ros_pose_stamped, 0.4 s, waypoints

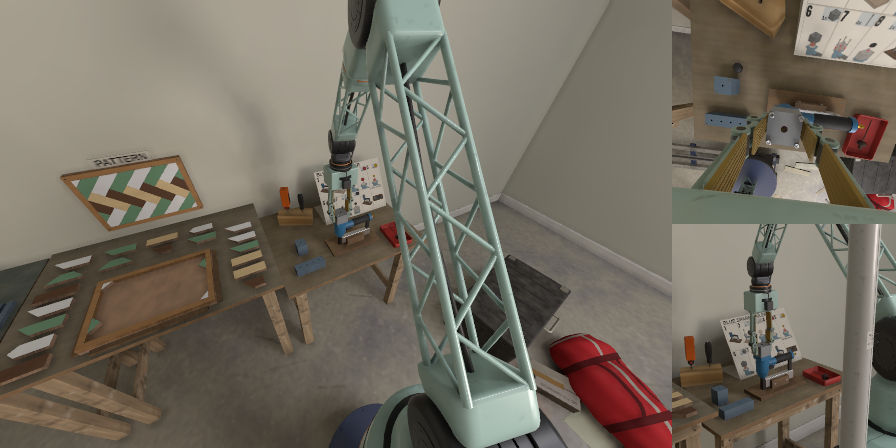R 832 -81 215, 0 0 -100, 15 -99 0, 62. Base. Head -18 41. Camera 60 184 867, 72 -23 -66, -30 -95 0
pose: {position: {x: 0.8316, y: -0.0813, z: 0.2145}, orientation: {x: -0.997, y: -0.073, z: 0.000, w: 0.001}}
gripper: {position: 0.0617}
base: {forward: 0.0000, left: 0.0000, turn_left: 0.000}
head: {pan: -0.310, tilt: 0.719}

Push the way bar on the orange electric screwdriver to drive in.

pose: {position: {x: 0.8316, y: -0.0810, z: 0.2219}, orientation: {x: -0.997, y: -0.073, z: 0.000, w: 0.001}}
gripper: {position: 0.0723}
base: {forward: 0.0000, left: 0.0001, turn_left: 0.000}
head: {pan: -0.311, tilt: 0.719}
